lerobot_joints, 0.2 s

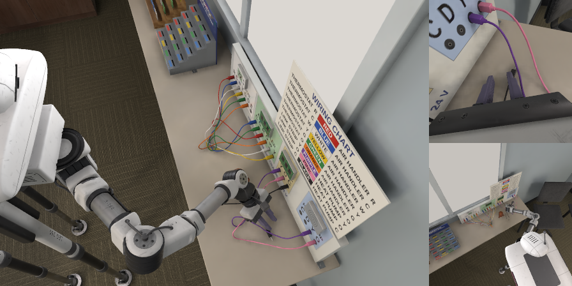R joints 57 100 -110 105 -133 73 104, 841 -177 814, 53 -47 -71, -67 -74 0, 28. Torso joints 570. Base. Camera 609 -462 1850, 6 52 -85, 99 -12 0
{"j1.pos": 57.4, "j2.pos": 100.0, "j3.pos": -109.8, "j4.pos": 104.8, "j5.pos": -132.6, "j6.pos": 72.7, "j7.pos": 103.5, "grip.pos": 25, "t1.pos": 570.0, "forward.pos": 0.0, "left.pos": 0.0, "turn_left.pos": 0.0}

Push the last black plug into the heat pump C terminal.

{"j1.pos": 55.5, "j2.pos": 99.1, "j3.pos": -109.4, "j4.pos": 102.1, "j5.pos": -130.5, "j6.pos": 79.0, "j7.pos": 108.5, "grip.pos": 25, "t1.pos": 570.0, "forward.pos": 0.3, "left.pos": 0.0, "turn_left.pos": 0.0}
